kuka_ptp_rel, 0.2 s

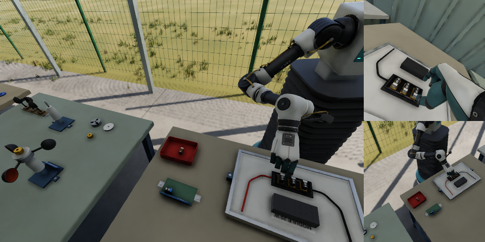R joints 1 48 121 25 -70 47, 480 -397 892, 18 7 -98, 93 -35 15, 26, tips 15 18 124, 15 76 125, 6 44 74, -10 41 65, -21 39 59. Torso joints 301. Base. Camera 813 -702 1442, -73 -9 -68, -6 100 -7

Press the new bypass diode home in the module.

PTP_REL {A1 0.03, A2 -0.05, A3 0.02, A4 -0.03, A5 -0.06, A6 -0.03}
SET_ring({ring_x 0.0, ring_y -1.1, ring_z 0.9})
